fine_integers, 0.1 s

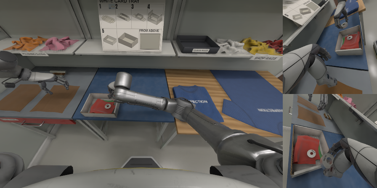R 537 180 119, 1 1 -100, 70 71 2, 50, tips 13 15 134, 25 81 135, 7 82 135, -11 75 131. L 545 542 171, 0 0 -100, -58 82 0, 75, tips 11 -6 134, 25 -96 135, 7 -97 135, -11 -97 132. Base. Head 0 50. Camera 132 4 630, 64 0 -77, 0 -100 0
53668,17973,11882,11942,28972,282,4983,1282,1545,13400,2529,8128,13530,696,8167,13534,-1106,7534,13115,54466,54197,17146,-9491,29928,45,7461,1125,-559,13360,2458,-9609,13513,654,-9671,13536,-1117,-9736,13155,0,0,0,9,8728

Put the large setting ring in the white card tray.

52974,21491,12073,11929,28960,373,3515,1284,3741,13072,2391,6851,13264,688,7475,13341,-1110,7550,13119,54463,54163,17171,-9492,29926,34,7441,1108,-554,13357,2461,-9619,13513,656,-9659,13535,-1119,-9722,13155,0,-26,-1,24,8725
